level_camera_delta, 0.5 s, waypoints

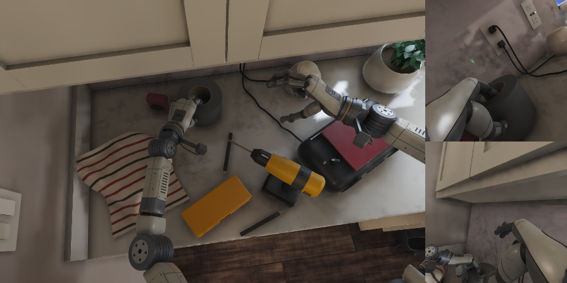R 144 616 337, -84 54 8, -38 -67 63, 84, tips 15 -2 124, 24 96 126, 6 98 125, -10 40 66, -21 39 59. L -80 838 423, 21 88 44, -21 48 -85, 35, tips 15 -21 124, 24 -71 125, 6 -70 125, -10 -40 60, -21 -39 55. Camera 1833, -3 93 35, 100 3 0

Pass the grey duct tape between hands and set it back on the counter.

R490513516515469488498t500500500i500500500m500498500r500500500l500500500 L527458483500534499483t502474493i499513497m500513496r500499497l501499497
